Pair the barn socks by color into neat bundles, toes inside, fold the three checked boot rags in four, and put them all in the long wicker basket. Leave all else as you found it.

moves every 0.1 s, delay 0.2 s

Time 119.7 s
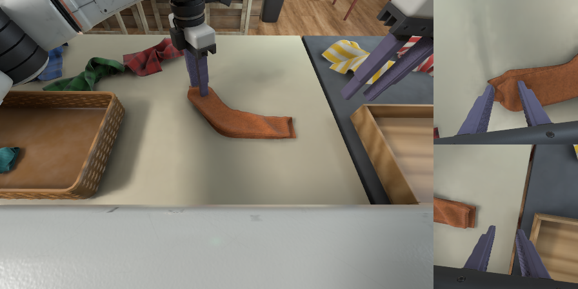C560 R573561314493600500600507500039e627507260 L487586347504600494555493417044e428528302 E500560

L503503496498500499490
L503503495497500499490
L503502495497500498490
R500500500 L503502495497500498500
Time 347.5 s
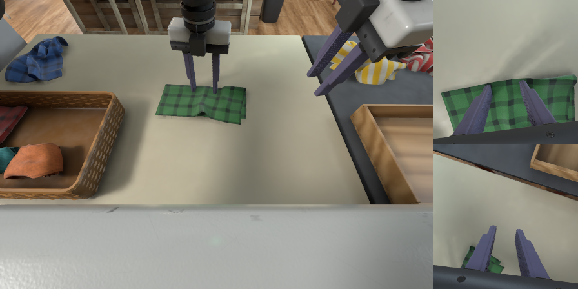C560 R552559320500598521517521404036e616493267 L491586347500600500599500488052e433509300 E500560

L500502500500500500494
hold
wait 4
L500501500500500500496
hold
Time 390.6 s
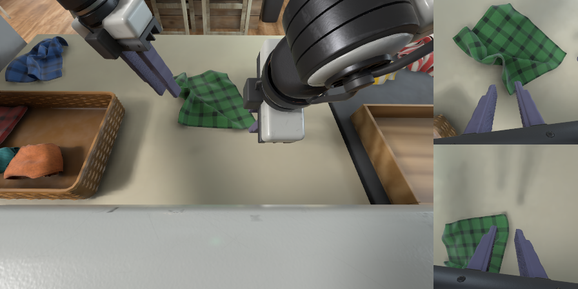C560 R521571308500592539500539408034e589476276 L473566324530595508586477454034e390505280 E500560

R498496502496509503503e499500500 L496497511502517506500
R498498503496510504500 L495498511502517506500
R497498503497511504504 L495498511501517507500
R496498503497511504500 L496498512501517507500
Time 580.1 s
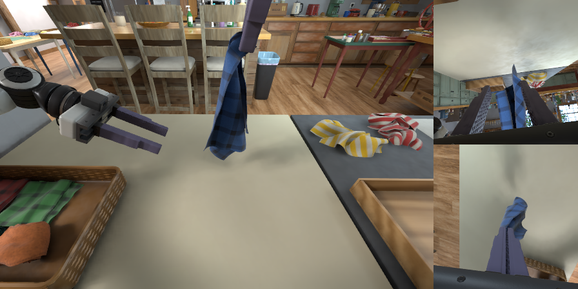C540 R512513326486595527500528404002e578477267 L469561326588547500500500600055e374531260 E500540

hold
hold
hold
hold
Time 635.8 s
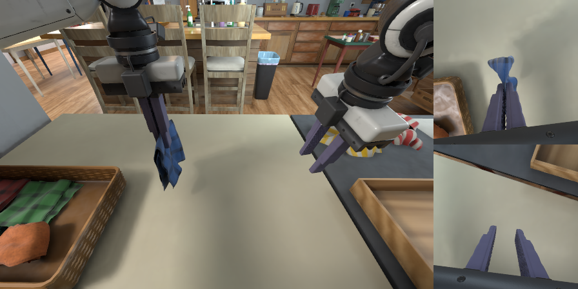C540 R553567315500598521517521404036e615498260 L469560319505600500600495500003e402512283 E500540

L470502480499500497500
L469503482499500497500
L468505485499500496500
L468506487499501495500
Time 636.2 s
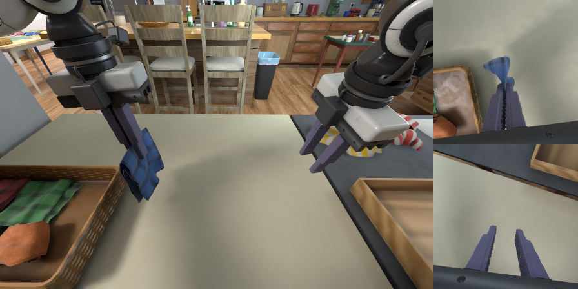C540 R553567315500598521517521404036e615498260 L456561311511599501599489500003e388515273 E500540

L469506490499501495500
L470506492500500495500
L472508495500500494500
L474510498500500493500
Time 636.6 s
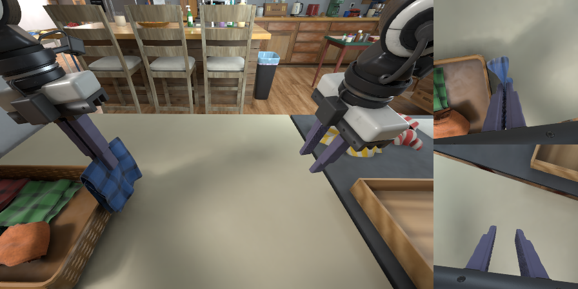C540 R553567315500598521517521404036e615498260 L442564306519598500598481500003e375522261 E500540

L475511500499500492500
L476512500499500492500
L479514500500500492500
L482516500500499491500
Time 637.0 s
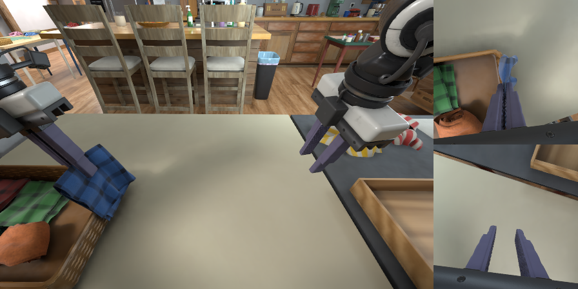C540 R553567315500598521517521404036e615498260 L431568306530595499595470500003e369529249 E500540

L483517500500499490500
L483518500500500490500
L484518500500500490500
L486518500501500491500
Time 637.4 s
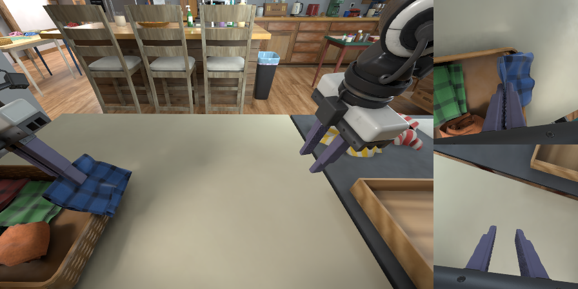C540 R553567315500598521517521404036e615498260 L424576306544590500590456500003e365533239 E500540

L487518500501500491500
L487517500500500491500
L488515500500500492500
L490513500500500493500
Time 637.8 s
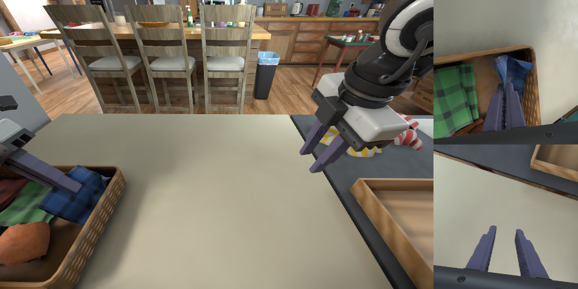C540 R553567315500598521517521404036e615498260 L418584306557582500582443500003e364535233 E500540

L491511500500500494500
L492509501500500494500
L492507500500499494500
L493505500500499495500
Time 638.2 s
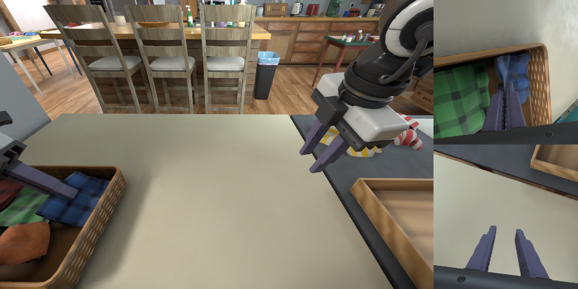C540 R553567315500598521517521404036e615498260 L413589306565576500576435499003e363536231 E500540

L496503500
hold
L500500500
hold
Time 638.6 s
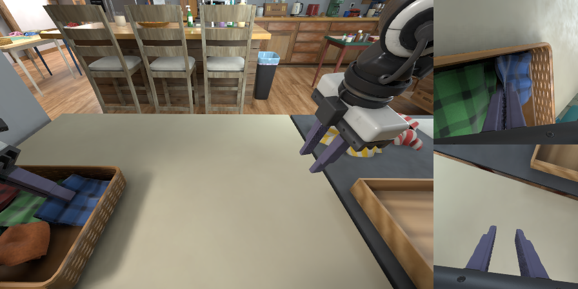C540 R553567315500598521517521404036e615498260 L411590306568573501573432500003e363537230 E500540

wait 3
L499500500500501499500
L498500500
L497500500
L496500500500500500510
L496499500500500500508
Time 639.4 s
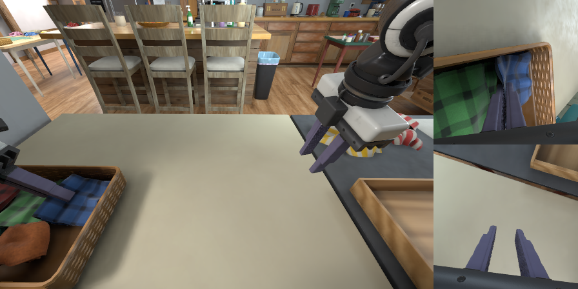C540 R553567315500598521517521404036e615498260 L411590306568573500573432499003e363537231 E500540

L497497500500500500519
L497496500
L497496500
L493495500499500501500
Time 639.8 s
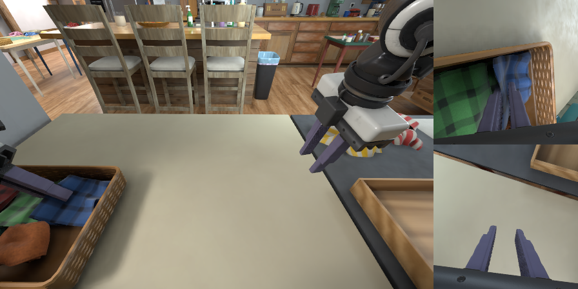C540 R553567315500598521517521404036e615498260 L409589306568573500573432499011e363537231 E500540

L490494500
L488494500500500501500
L486494500500500502500
L487493500500500504500
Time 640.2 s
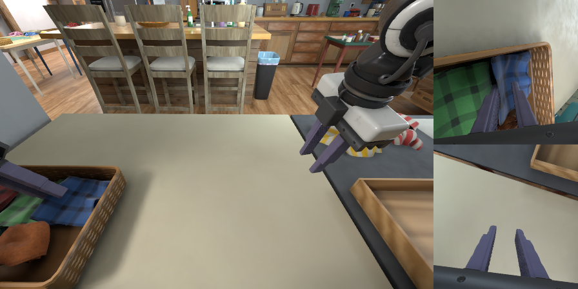C540 R553567315500598521517521404036e615498260 L406587306568574499574432500022e363537231 E500540

L489492500500500506504
L491490500500500507500
L493489500500500507506
L497486500500500509500
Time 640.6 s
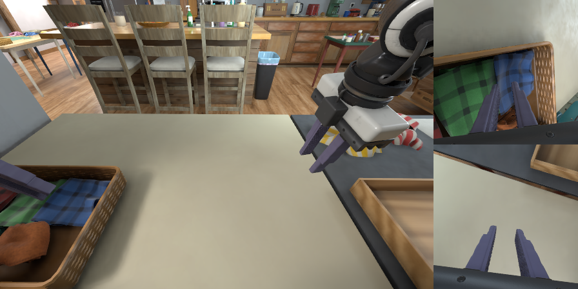C540 R553567315500598521517521404036e615498260 L400584306562578500578438500022e363536231 E500540

L501483500500500511500
L504480501500500513500
L504479500500500513504
L504479500500500512500e503491509
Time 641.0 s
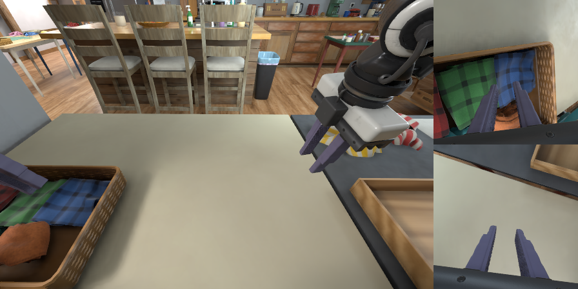C540 R553567315500598521517521404036e615498260 L400577306550586500586450500028e364534233 E500540

L504481500500500512500
L504484500500501512500
L503488500500501511500
L501493500500500507500
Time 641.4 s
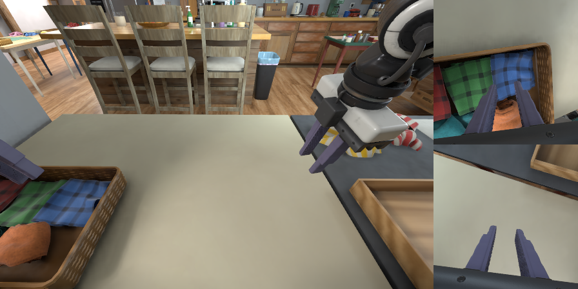C540 R553567315500598521517521404036e615498260 L401569306533595500595467500032e365531238 E500540

hold
hold
hold
L499495499500500502509
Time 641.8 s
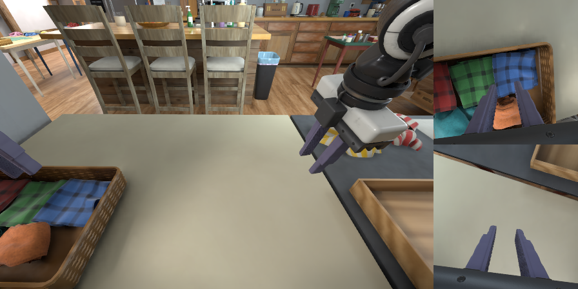C540 R553567315500598521517521404036e615498260 L402566306524597500597476500032e365531240 E500540

L498489498500500504516
L497483497500500504500
L496480496499500504523
L495477495499500504500e503489505
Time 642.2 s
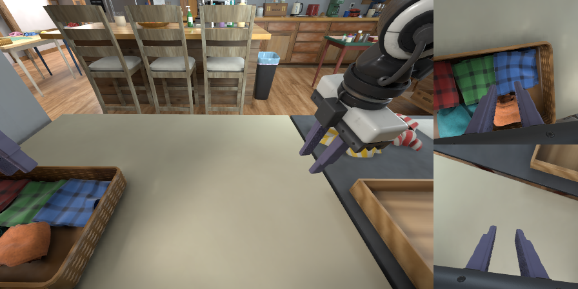C540 R553567315500598521517521404036e615498260 L401562305520598500598480500047e366529241 E500540

L494476495500500503507e503481501
L494475496500500503500e503475495
L494474495500500503500e504470493
L494472495500500504507e506468492
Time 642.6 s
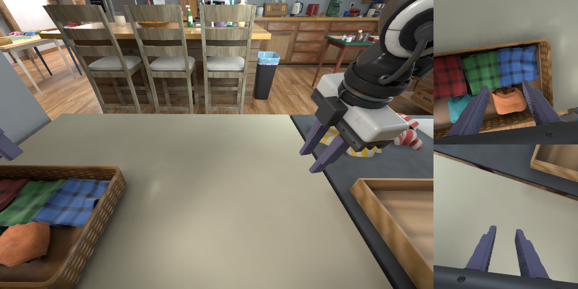C540 R553567315500598521517521404036e615498260 L399551303515599500599485500062e367521241 E500540

L493471494500500504500e508466491
L493470494500500504507e510466490
L493470494500500504500e511467490
L493473495500500505507e512470491
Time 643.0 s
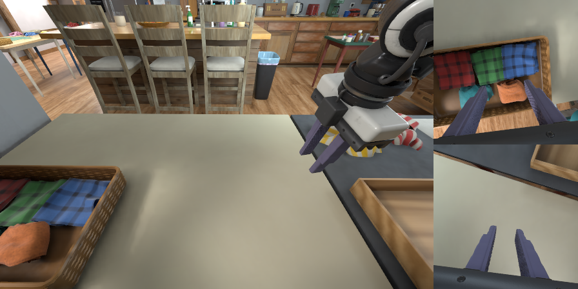C540 R553567315500598521517521404036e615498260 L396538300510600500600490500076e370507237 E500540

L494476496500500505500e513472491
L495480496500500504507e513476492
L496484497500500504500e511481494
L498489498500500503500e508487497
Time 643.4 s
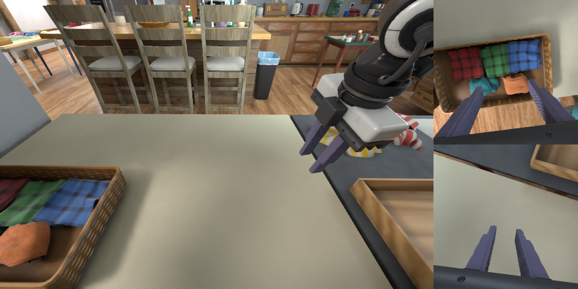C540 R553567315500598521517520404036e615498260 L393527298503600500600497500090e376495234 E500540

L499495499500500502500
hold
hold
hold
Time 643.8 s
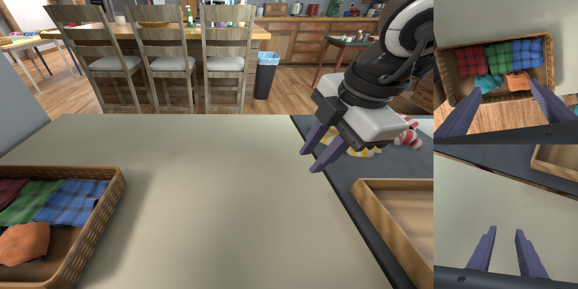C540 R553567315500598521517521404036e615498260 L392525298500600500600500500090e378491233 E500540

E507502
E529506
E561512
E592518
E611522
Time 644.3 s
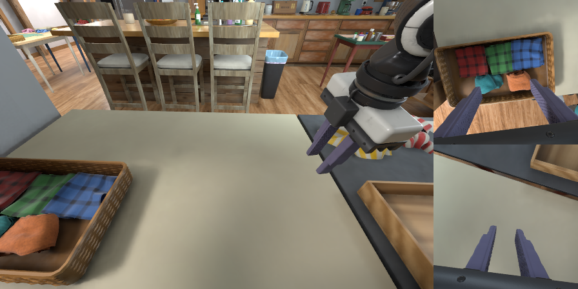C541 R562566309503598521507521402036e618497248 L401524309500600500599500489090e379491246 E506541

E614523
E598520
E566514
hold
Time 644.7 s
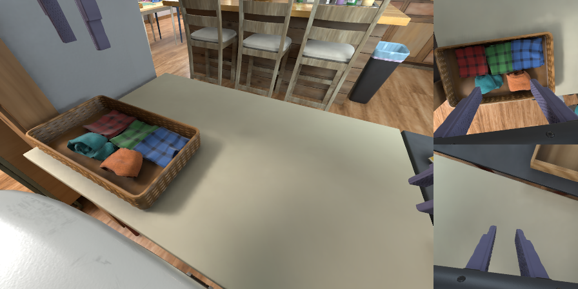C547 R593564273512598517461521410036e616495193 L450522347500600500584500445090e402489300 E533547

hold
hold
hold
hold
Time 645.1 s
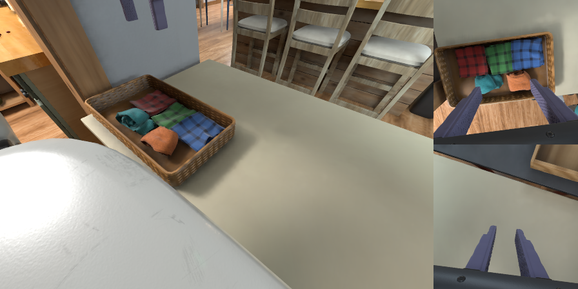C548 R598563262514598516451521415036e611494180 L464521352500600500577500436090e411488311 E540548

hold
hold
hold
hold
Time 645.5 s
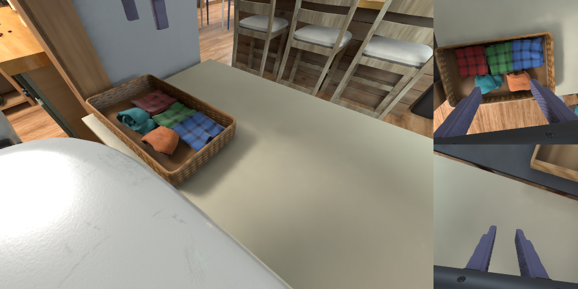C548 R598563262514598516451521415036e611494180 L464521352500600500577500436090e411488312 E540548

hold
hold
hold
hold
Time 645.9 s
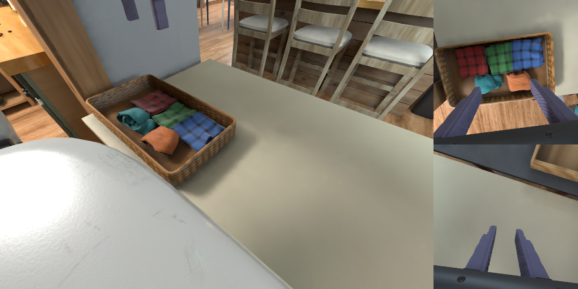C548 R598563262514598516451521415036e611494180 L464521352500600500577500436090e411488312 E540548

done
